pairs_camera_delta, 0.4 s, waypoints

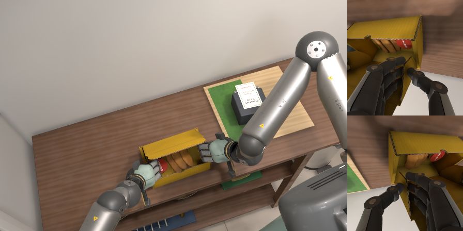R 109 109 1209, -48 0 88, -81 40 -44, 2, tips 0 -11 145, 23 10 147, 0 9 147, -23 7 146. L -83 172 1185, 20 -20 96, -96 16 23, 2, tips 0 12 145, 23 -8 147, 0 -8 147, -23 -5 146. Base. Camera 1226, -6 -51 -86

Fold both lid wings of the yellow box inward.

R: position x=-1 y=-3 z=-1 rotation rx=-1.0 ry=+0.2 rz=-0.6 grip=+26 thumb thumb_x=+0 thumb_y=-17 thumb_z=-1 index index_x=+0 index_y=+13 index_z=+0 middle middle_x=+0 middle_y=+12 middle_z=-1 ring ring_x=+0 ring_y=+14 ring_z=+0 | L: position x=+0 y=-2 z=-1 rotation rx=-0.9 ry=+0.3 rz=-0.1 grip=+23 thumb thumb_x=+0 thumb_y=+14 thumb_z=+0 index index_x=+0 index_y=-10 index_z=+0 middle middle_x=+0 middle_y=-10 middle_z=+0 ring ring_x=+0 ring_y=-12 ring_z=+1 | base forward=+0 left=+0 turn_left=+0.0
